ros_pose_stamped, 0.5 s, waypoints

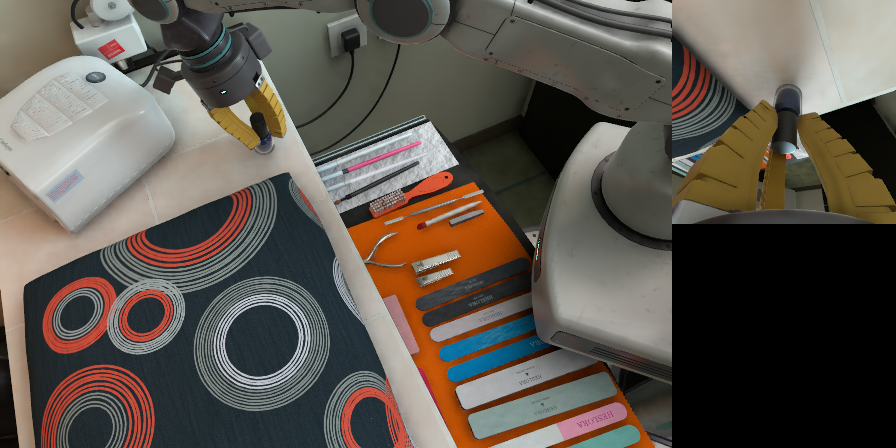R 572 69 49, -27 -4 -96, 52 -85 -11, 22. Camera 254 462 649, 24 -42 -87, -93 -37 -8
pose: {position: {x: 0.5725, y: 0.0693, z: 0.0493}, orientation: {x: -0.951, y: -0.276, z: 0.138, w: 0.020}}
gripper: {position: 0.0217}

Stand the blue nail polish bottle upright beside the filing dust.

pose: {position: {x: 0.5731, y: 0.0702, z: 0.0458}, orientation: {x: -0.951, y: -0.277, z: 0.137, w: 0.020}}
gripper: {position: 0.0126}
